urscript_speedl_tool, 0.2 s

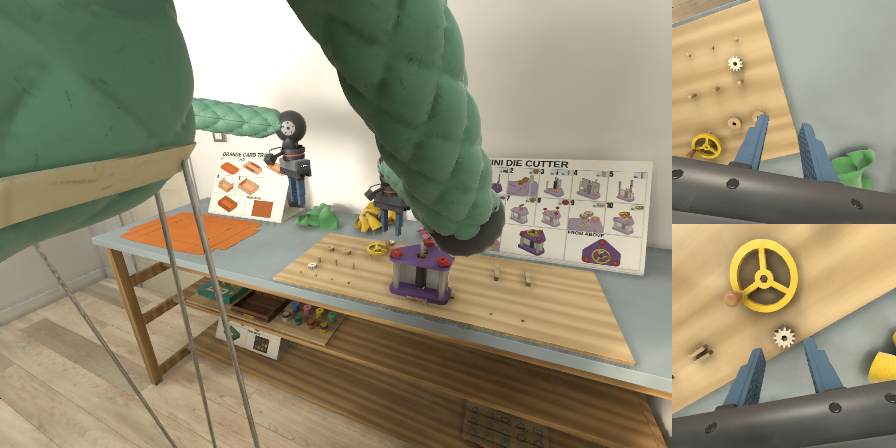R 158 397 959, 0 100 0, -69 0 73, 43. L -129 268 928, 0 100 0, -57 0 82, 34. Base. Camera 458, -2 36 93, 100 5 0

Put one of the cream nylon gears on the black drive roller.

speedl(in_tool([0.001, 0.000, 0.021, 0.00, 0.00, 0.00]), a=5) # right
rq_move(156) # right
speedl(in_tool([0.000, 0.000, 0.000, 0.00, 0.00, 0.00]), a=5) # left
rq_move(177) # left
set_base([0.000, 0.000, 0.00])
